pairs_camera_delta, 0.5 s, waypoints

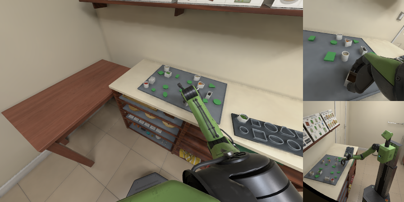R 262 0 736, -13 44 89, 90 -32 29, 31, tips 15 22 124, 24 68 125, 6 68 125, -10 40 65. Base. Head -18 48. Camera 592, 0 -67 -74

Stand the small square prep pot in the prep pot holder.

position x=+5 y=-37 z=-34 rotation rx=-0.1 ry=+0.2 rz=+0.1 grip=-17 thumb thumb_x=+2 thumb_y=+21 thumb_z=-5 index index_x=-1 index_y=-11 index_z=-3 middle middle_x=-1 middle_y=-11 middle_z=-4 ring ring_x=+0 ring_y=+0 ring_z=-5 | base forward=+0 left=+0 turn_left=+0.0 | head pan=+0.2 tilt=+0.1
